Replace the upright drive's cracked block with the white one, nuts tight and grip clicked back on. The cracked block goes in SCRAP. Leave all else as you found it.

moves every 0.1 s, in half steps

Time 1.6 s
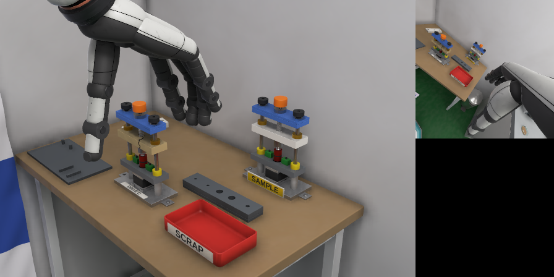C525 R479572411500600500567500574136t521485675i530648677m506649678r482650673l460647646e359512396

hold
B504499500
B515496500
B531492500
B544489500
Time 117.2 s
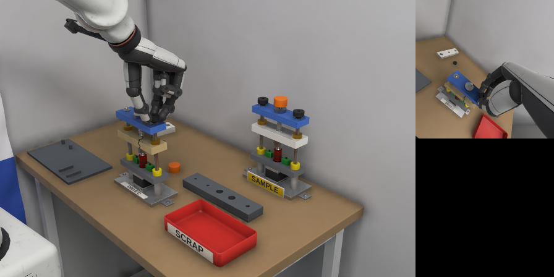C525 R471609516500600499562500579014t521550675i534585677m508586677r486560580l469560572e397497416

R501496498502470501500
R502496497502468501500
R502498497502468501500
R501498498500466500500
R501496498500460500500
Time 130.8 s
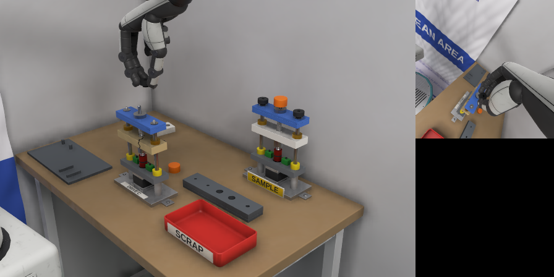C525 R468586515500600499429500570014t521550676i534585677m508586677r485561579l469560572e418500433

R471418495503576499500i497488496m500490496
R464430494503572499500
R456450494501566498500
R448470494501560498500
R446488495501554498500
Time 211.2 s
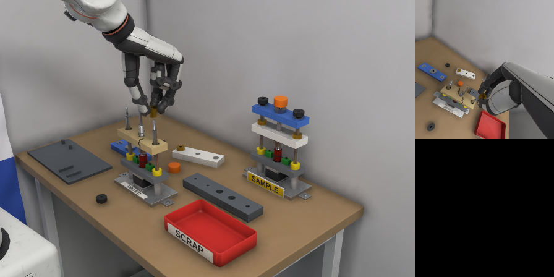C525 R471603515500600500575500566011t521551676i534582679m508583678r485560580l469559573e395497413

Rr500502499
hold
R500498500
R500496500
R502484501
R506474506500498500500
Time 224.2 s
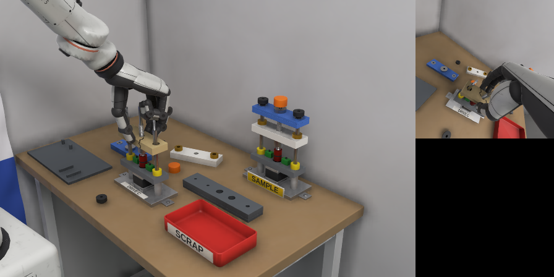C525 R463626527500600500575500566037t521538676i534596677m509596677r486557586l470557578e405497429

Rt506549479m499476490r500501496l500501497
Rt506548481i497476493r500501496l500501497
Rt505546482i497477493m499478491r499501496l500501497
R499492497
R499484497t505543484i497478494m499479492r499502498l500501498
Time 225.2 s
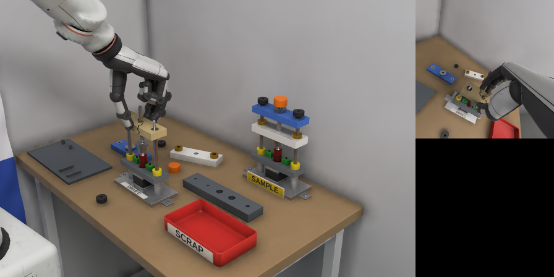C525 R463615527500600500575500566037t521538676i534596678m509596677r486561580l469559572e402497424

R501438498t504540486i498480494m499481493
R500436500t505541485i497479494
R501440498t505542484m499480492
R501450498
R501464498t505543484i498478493
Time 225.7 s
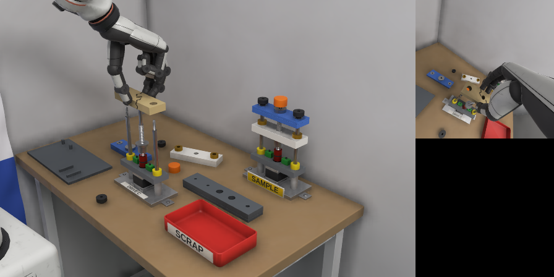C525 R463600526500600500575500566037t522538676i533596678m509596677r486561580l469559572e398497416

R500480500m499479492
hold
hold
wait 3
R501500498
Rt505542484m498480492
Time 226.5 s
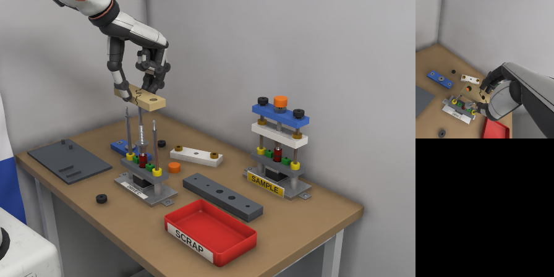C525 R463599527500600500575500566037t522538676i534596678m510596677r486561580l469559572e398497416

hold
hold
R512494482
R528490463
R544488437t505543484
R556492419
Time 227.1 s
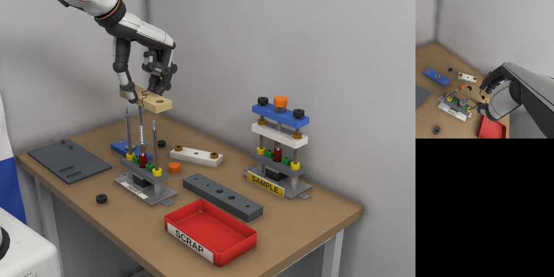C525 R468598519500600500575500566037t522538676i534596678m508596677r486561580l469559572e395497412

R565504408
R569518404500498500500
R567540409
R561558415
R554574423
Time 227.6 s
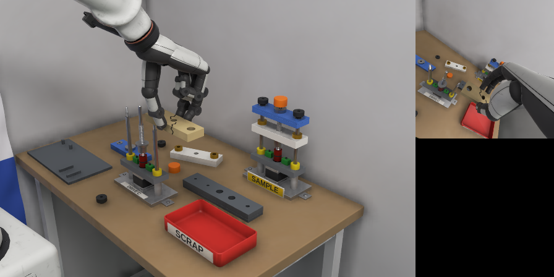C525 R485606496499600501574500567037t522538676i534596678m508596677r486561580l469559572e391497413

R546582434
R537580445
R533572452
R528566458
R523560462
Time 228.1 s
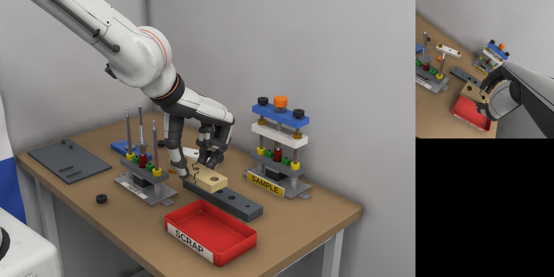C525 R496626481499600501574500567037t522538676i534596678m508596677r486561580l469559572e403497421

R519556469
R513554477
R508552486
R505548491
R503536495
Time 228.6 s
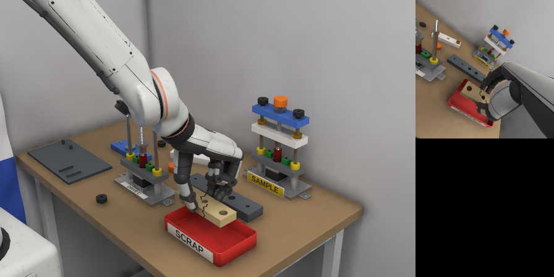C525 R500641476499600500574500567037t522538676i534596678m508596677r486561580l469559572e416498425

R499524497
R498510499
hold
hold
R500498500
hold
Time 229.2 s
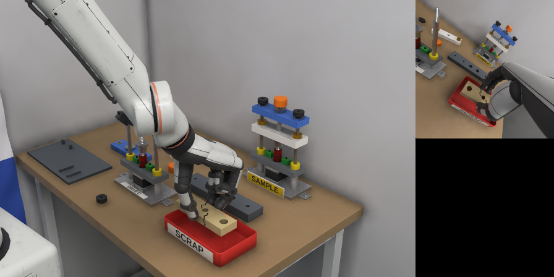C525 R500644475500600500574500567037t522538676i534596678m508596677r486561580l469559572e420499426

hold
R504506497503500502500
R507514492506500506500
R508524490510500508500
R507528492510500508500
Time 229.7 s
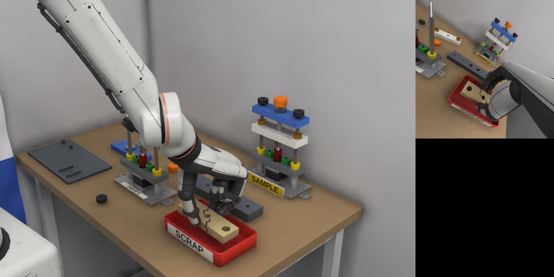C525 R501649474496600505574500567037t522538676i534596678m508596677r486561580l469559572e425501427

R505528496508500507500
R501518498508500507500
R501512498510500508500i497477493
R502510497508500507500
R500506496504500505500
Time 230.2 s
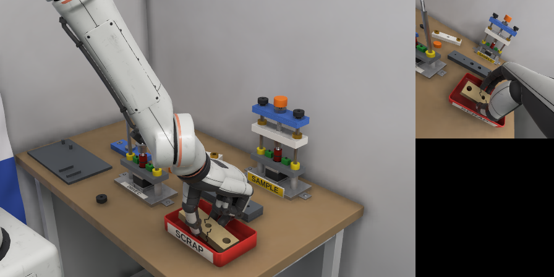C525 R502653474489599512574500568037t522538676i534596678m508596677r486561580l469559572e434504427

R498500499
hold
hold
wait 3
R497496501
hold
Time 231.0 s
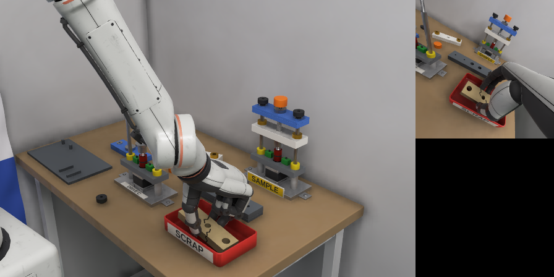C525 R501653474489599512574500568037t522538676i534596678m508596677r486561580l469559572e434504427

R498498499
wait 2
Rt502524493i498487496m500489496
Rt500502500i500499500m500499500
Rt500499500i500501500m500501500
Rt500499500i500502500m500502500
Rt500499500i500502500m500502500
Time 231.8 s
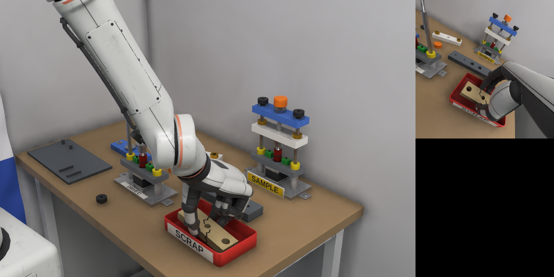C525 R501653474489599512574500568041t521535676i534598678m509598678r486561580l469559572e434504427

Rt500498500i500502500m500502500
Rt500494500i500504500m500504500r500499502l500499502
Rt500495500r500497509l501497508
Rt500497500r500498506l500498506
Rr500499504l502497505
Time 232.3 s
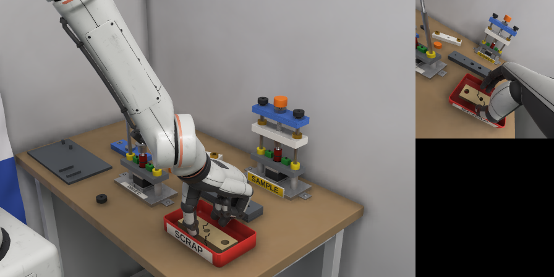C525 R501653474489599512574500568050t521531676i534602678m509602677r486558586l469556578e434504427

Rr500498505l501498504
hold
Rt500498500r500498504
Rt500498500r500500503l500501502
Rt500498501
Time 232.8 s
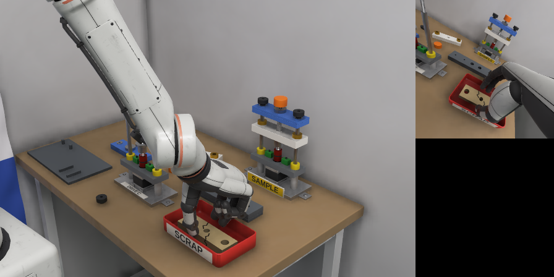C525 R501653474489599512574500568050t521531676i534602678m509602677r486556592l470555583e434504427

R498492499t500494501i500504500m500504500r500501502l500501502
R498482499498500499500
R499470502497500496500t501495500
R499460506497500496500
R497462519497498498500t500501499
